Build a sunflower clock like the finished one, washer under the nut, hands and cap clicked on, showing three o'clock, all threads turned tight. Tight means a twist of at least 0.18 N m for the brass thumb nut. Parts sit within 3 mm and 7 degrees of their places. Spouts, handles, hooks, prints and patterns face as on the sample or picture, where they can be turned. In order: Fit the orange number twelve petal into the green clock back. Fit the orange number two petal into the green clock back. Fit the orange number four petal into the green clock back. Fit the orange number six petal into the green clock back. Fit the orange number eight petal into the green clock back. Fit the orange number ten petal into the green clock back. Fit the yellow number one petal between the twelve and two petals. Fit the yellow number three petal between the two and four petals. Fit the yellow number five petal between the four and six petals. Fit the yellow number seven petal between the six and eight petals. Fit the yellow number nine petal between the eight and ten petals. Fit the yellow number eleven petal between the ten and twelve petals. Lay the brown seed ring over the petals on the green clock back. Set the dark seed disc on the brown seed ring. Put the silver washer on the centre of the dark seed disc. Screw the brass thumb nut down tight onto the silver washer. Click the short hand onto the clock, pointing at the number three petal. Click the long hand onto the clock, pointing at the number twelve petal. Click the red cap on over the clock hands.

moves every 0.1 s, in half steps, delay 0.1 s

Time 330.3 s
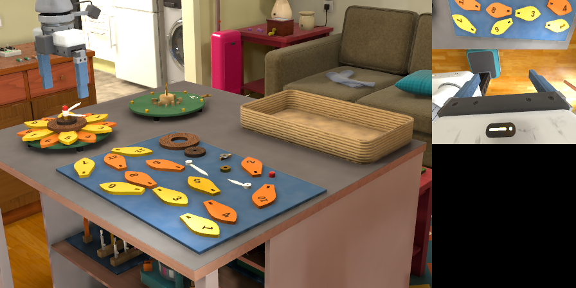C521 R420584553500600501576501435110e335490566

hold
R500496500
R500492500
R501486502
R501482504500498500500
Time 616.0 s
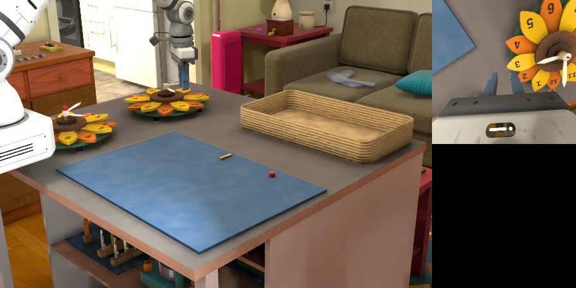C521 R475625702499600500471500596027e419510655

R548500402500516500500
R550500402498516501500
R550500402498516501500
R548500402500516500500
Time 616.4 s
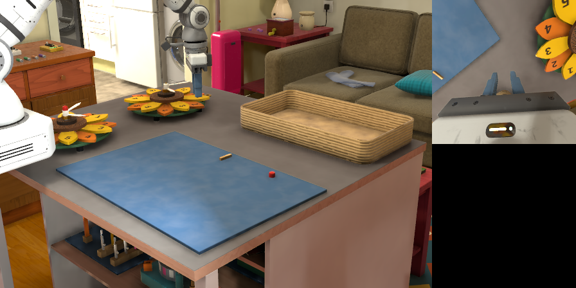C521 R485625681500600500483500598027e425508644

R548498402500518500500
R548498402499518498500
R550500402498516499500
R550500402498516501500
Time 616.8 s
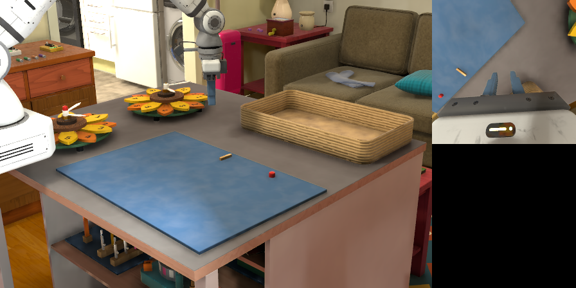C521 R496625661500600501495499600027e430508633

R550500402500516500500
R548500402500516500500
R546500403500516500500
R549500404499516498500
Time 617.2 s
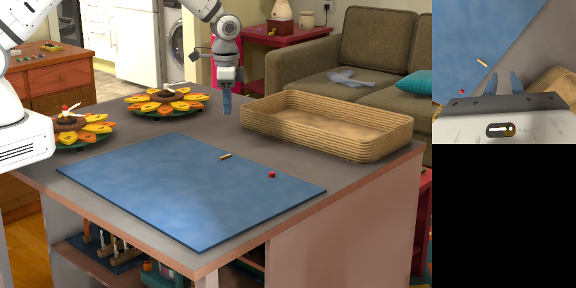C521 R507625639499600500507500600027e436510622

R551500404498516499500
R548500402498516501500
R550506402500516500500
R548518402500516500500
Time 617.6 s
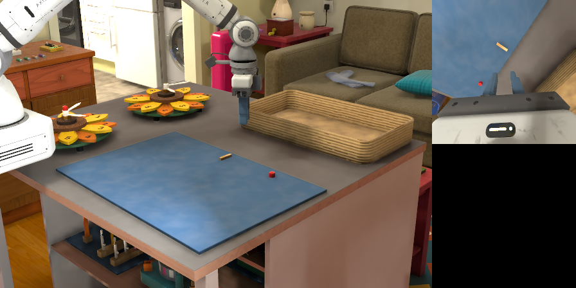C521 R518625619500600500519500598027e441515612

R546530407499516498500
R542544417499514498500
R534552432498512501500
R524556453498508501500
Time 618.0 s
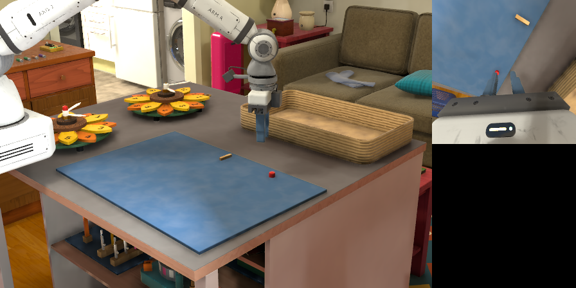C521 R528631599500600500530500595027e448526601

R514548475499504498500
R505534488499502498500
R501520496
R500510500
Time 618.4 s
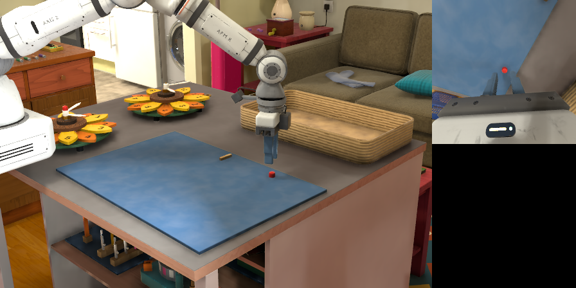C521 R531642592500600500535500594027e453535598

hold
hold
hold
hold
R502506501
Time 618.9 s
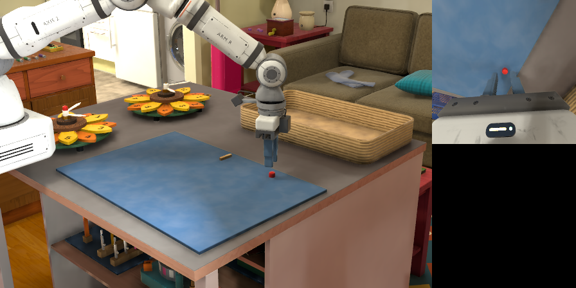C521 R531643592500600500535500594027e453535598

R502516501
R502526501
R502530501
R501526502
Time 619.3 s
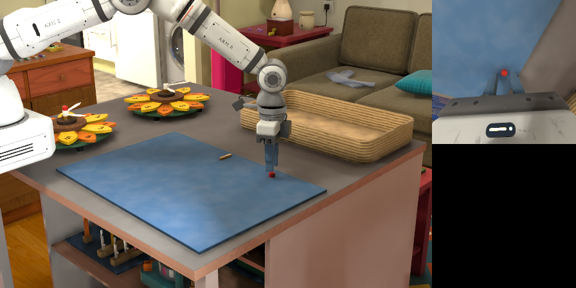C521 R532647592500600500535500594027e454538598

R500520500
R500512500
hold
hold
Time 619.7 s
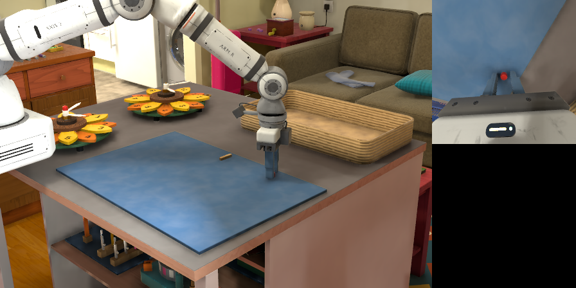C521 R532651592500600500535500594027e455541598

R500498500500500500472
hold
R500500500
hold
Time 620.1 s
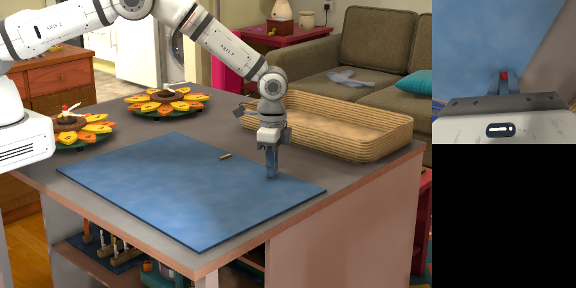C521 R532651592500600500535500594015e455541598

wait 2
R500490500
R498476501
R497454503
R494438508
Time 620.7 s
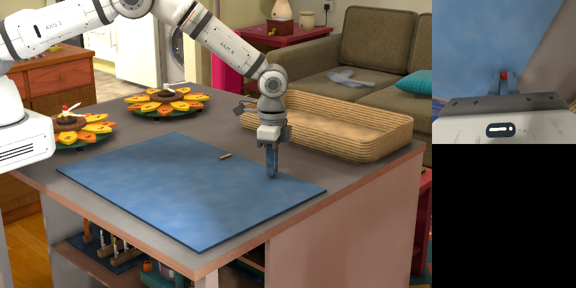C521 R532648592500600500535500594014e454539598

R488426524
R478422544
R467428566
R457440581
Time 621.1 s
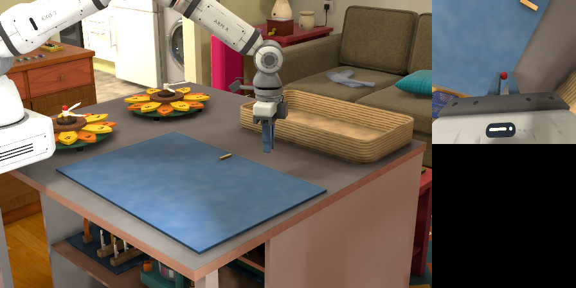C521 R529634598500600500535500594014e449528601

R454462591
R451480596
R452492598
R450498598
